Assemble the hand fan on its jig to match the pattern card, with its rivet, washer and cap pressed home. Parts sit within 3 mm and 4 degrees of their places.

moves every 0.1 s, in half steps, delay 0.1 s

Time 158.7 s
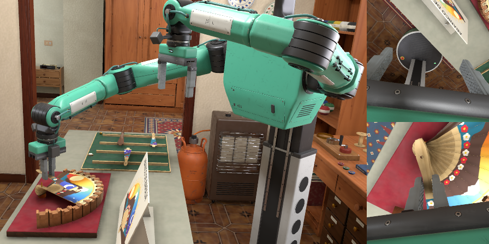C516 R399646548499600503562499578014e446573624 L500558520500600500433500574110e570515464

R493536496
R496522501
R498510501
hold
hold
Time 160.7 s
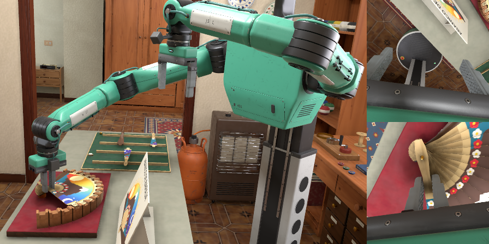C516 R400656549499600503564499577014e447577624 L500558521500600500433500574110e570515464

R498504501500500500508
hold
R498492499
R498478501
R501464510500494500500e487472527
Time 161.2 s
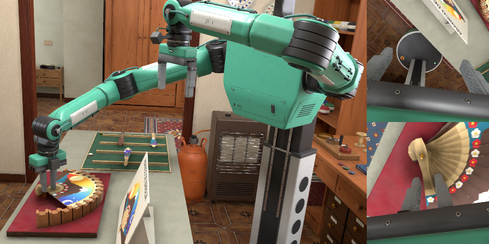C516 R400653550499600503564499577022e446576625 L500558521500600500433500574110e570515464

R508458523499486498500
R518474543499472498500
R528492563499458498500
R537504581499448498500
R542504588501442498500
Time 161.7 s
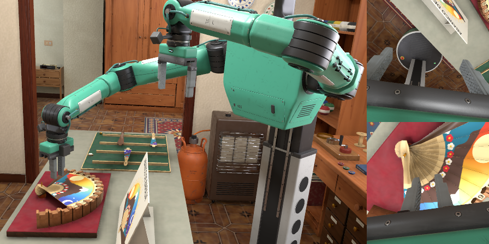C516 R407647563498600502537499593022e444570645 L500558521500600500433500574110e570515465

R544504589501438498500
R545506591501438498500
R545506591501440498500
R545504591499438496500
R545504591499438496500
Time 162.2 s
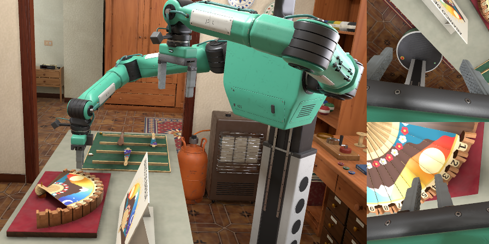C516 R420647588499600502479498598022e448565672 L500558521500600500433500574110e570515464

R545506593501438498500
R544506589501440498500
R545506591499440498500
R544504589499438498500
R545504591501438498500
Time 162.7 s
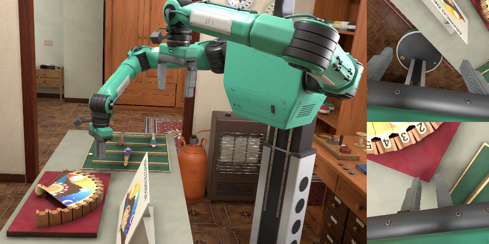C516 R433647614499600502427499569022e458556695 L500558521500600500433500574110e570515464

R543504592499440498500
R543504592499438498500
R544504589499440498500
R544506589501440498500
R539516580501446498500
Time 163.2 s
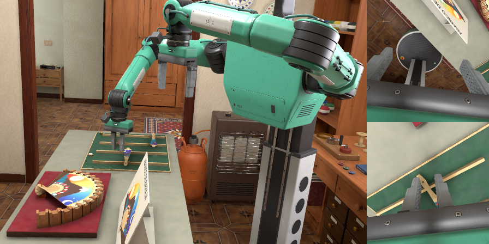C516 R446647639500600502401500517022e472543712 L500558521500600500433500574110e570515464

R532530568499454498500
R519554545499468498500
R509570524499484498500
R501560510499494498500
R499540502
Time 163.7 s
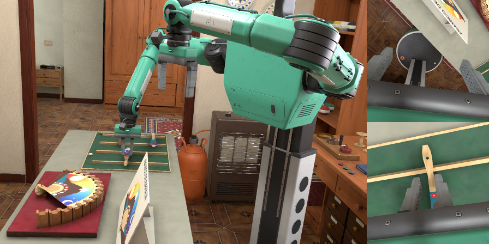C516 R452660650501600501400501491022e473542713 L500558521500600500433500574110e570515464

R498520501
hold
hold
hold
R496504499
hold
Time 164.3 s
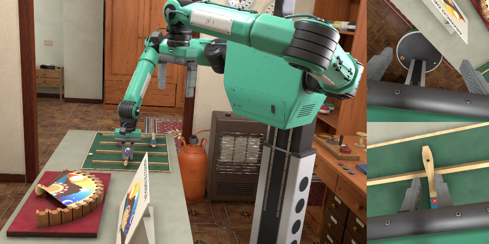C516 R452662650501600501400501491022e473543712 L500558521500600500433500574110e570515464

hold
R496502499
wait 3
R493510510
R489518520
R492524517
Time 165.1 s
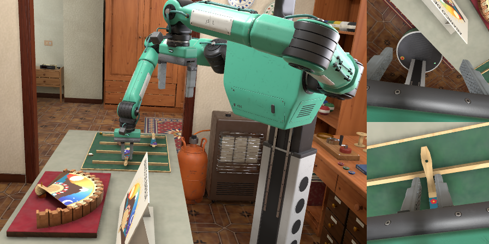C516 R451663652501600501400501491022e472543712 L500558521500600500433500574110e570515464

R496526507
R497518503
R496508501500500500477
hold
hold
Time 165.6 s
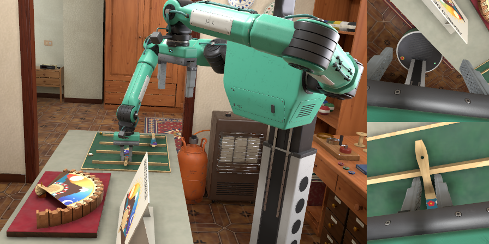C516 R451667653501600501400501491015e472544711 L500558521500600500433500574110e570515464

hold
R498500501
R498490501
R498474499
R498444499
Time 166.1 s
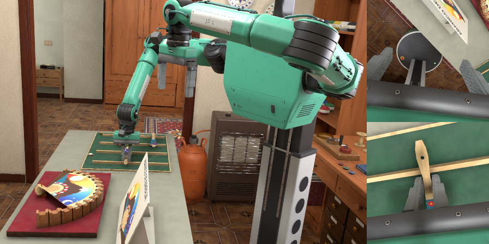C516 R451664653501600501400501491014e473543712 L500558521500600500433500574110e570515464

R495420497500504500500e538462533
R486420481502514499500
R476430461502526499500
R466458439502540499500
R457486421500552500500
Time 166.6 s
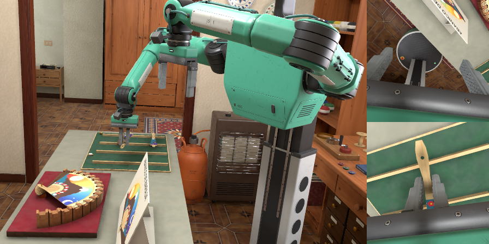C516 R447644645501600502401500511014e476539715 L500558521500600500433500574110e570515464

R450498410500560500500
R449502408501562502500
R451502408501562502500
R451502408501562502500e447538432
R451502408501562502500
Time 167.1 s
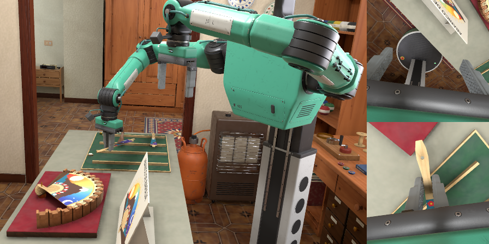C516 R433644620501600502424499565014e461552699 L500558521500600500433500574110e570515464

R449504408501562502500
R449504408501564502500
R452502410501562502500
R451502408499562502500
R451504408499562502500
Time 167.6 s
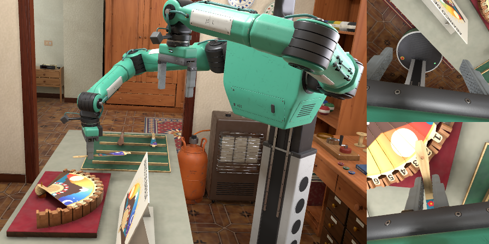C516 R420644594500600502474498597014e450562677 L500558521500600500433500574110e570515464

R451504408501562502500e472520410
R450504410500562500500
R449502408499564502500
R452502410501562502500
R451502408501560502500
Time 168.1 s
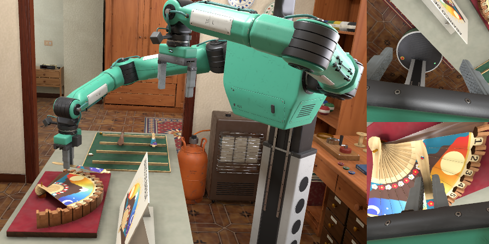C516 R407644568500600503534497594014e444569650 L500558521500600500433500574110e570515464

R451504408499560502500
R454506418499556502500
R459508430501548502500
R471522450501534502500
R482538472499520502500
